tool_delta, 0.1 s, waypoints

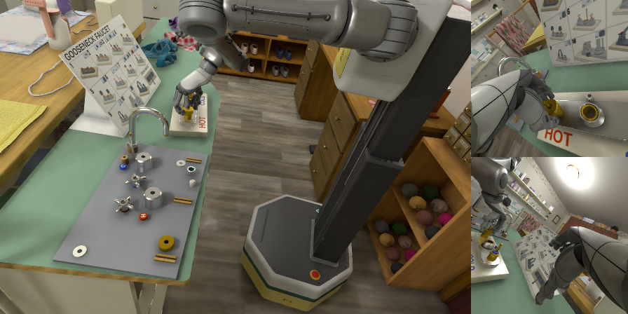R -132 449 1218, -40 79 -47, -52 -62 -59, 104, tips 9 -10 133, 25 112 135, 6 113 135, -11 113 131. L -99 557 877, 0 100 1, 78 -1 63, 40, tips 14 -22 134, 26 -79 136, 7 -79 135, -11 -44 71. Base. Camera 1479, 8 66 75, 99 -12 0

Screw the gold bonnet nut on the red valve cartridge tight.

R501501500t500500500i500500500m500500500r500500500 L499500500500499495499t500500500m500501500r500500499 B500500500
